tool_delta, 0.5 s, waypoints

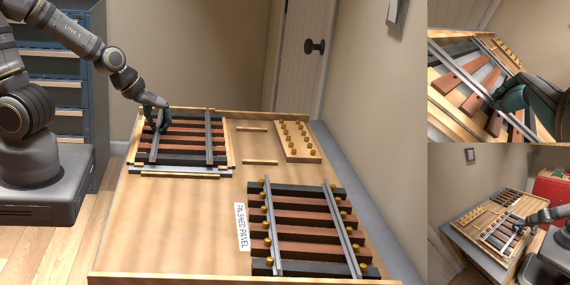R -118 515 1207, 5 100 6, 100 -5 3, 4, tips 13 32 105, 17 48 105, 4 49 105. Base. Camera 578, 2 41 91, 100 -6 0

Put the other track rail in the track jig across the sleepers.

R502499501498500500496t501513495i500492497m500497499 B500500500
